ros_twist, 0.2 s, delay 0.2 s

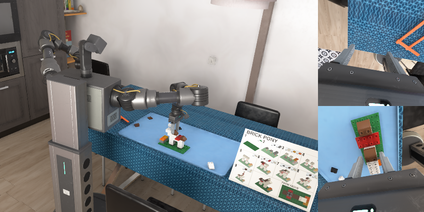R 354 -447 121, 0 -1 -100, -99 17 0, 44. L 450 350 188, 0 0 -100, -17 -99 0, 85. Base. Camera -1214 -964 1025, 84 34 -41, 40 -91 7

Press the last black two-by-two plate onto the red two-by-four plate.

right_twist: {linear: {x: 0.069, y: 0.015, z: 0.080}, angular: {x: 0.00, y: 0.00, z: -0.21}}
right_gripper: {position: 0.030}
left_twist: {linear: {x: 0.000, y: 0.000, z: 0.000}, angular: {x: 0.00, y: 0.00, z: 0.00}}
left_gripper: {position: 0.085}
cmd_vel: {linear: {x: 0.000, y: 0.000}, angular: {z: 0.00}}
